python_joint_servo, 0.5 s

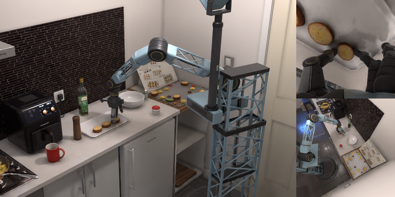R joints -71 60 -32 87 41 45 57, 542 584 38, 1 1 -100, 82 -57 1, 49, tips 0 -37 175, 30 110 168, 0 35 178, -30 112 167. Torso joints 656. Camera -1778 1578 1354, 80 -43 -42, -48 -88 0
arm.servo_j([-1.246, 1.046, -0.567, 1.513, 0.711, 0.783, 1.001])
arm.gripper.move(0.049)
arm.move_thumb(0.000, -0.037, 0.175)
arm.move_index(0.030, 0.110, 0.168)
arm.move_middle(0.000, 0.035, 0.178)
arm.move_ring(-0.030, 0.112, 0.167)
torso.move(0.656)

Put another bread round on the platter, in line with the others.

arm.servo_j([-1.246, 1.045, -0.566, 1.515, 0.711, 0.782, 1.000])
arm.gripper.move(0.051)
arm.move_thumb(0.000, -0.038, 0.175)
arm.move_middle(0.000, 0.036, 0.178)
arm.move_ring(-0.030, 0.113, 0.167)
